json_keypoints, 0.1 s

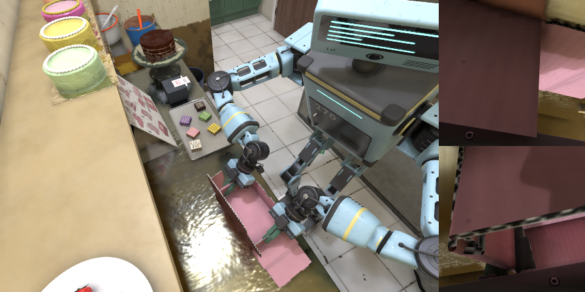R 554 -91 853, 65 -3 -76, 4 100 -1, 9. L 545 136 852, 74 -4 -67, 5 100 -1, 2. Base. Camera 773 259 1682, -31 -52 -79, -82 57 -6
{"right": {"points": [476.0, -86.4, 944.5, 552.9, -104.9, 853.2, 554.1, -76.2, 852.9]}, "left": {"points": [456.4, 140.3, 932.3, 545.8, 146.8, 851.8, 544.8, 124.5, 851.9]}, "base": [0.0, 0.0, 0.000]}

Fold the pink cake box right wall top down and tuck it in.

{"right": {"points": [475.6, -88.3, 943.3, 553.0, -104.9, 852.0, 554.0, -76.5, 852.1]}, "left": {"points": [456.6, 141.1, 931.1, 546.0, 147.1, 850.7, 545.1, 127.1, 850.6]}, "base": [-0.1, 0.0, 0.000]}
